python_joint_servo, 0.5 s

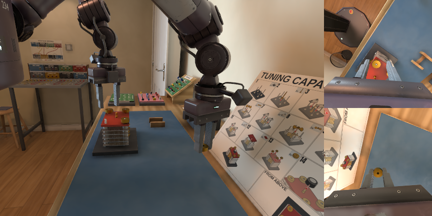R joints 110 23 -132 71 -63 28 -148, 602 -212 935, 1 1 -100, -96 -28 -1, 23. L joints 134 15 -129 122 -48 24 -55, 381 56 981, 0 0 -100, 91 41 0, 46. Torso joints 731. Base. Camera 380 -562 1148, 29 91 -29, 96 -29 4
right.servo_j([1.923, 0.396, -2.300, 1.240, -1.095, 0.486, -2.584])
right.gripper.move(0.023)
left.servo_j([2.341, 0.264, -2.247, 2.123, -0.830, 0.420, -0.955])
left.gripper.move(0.046)
torso.move(0.731)
base.move(0.000, 0.000, 0.000)

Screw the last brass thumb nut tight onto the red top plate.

right.servo_j([2.127, 0.462, -2.206, 1.749, -1.125, 0.420, -2.690])
right.gripper.move(0.001)
left.servo_j([2.281, 0.531, -2.229, 2.196, -1.015, 0.342, -0.212])
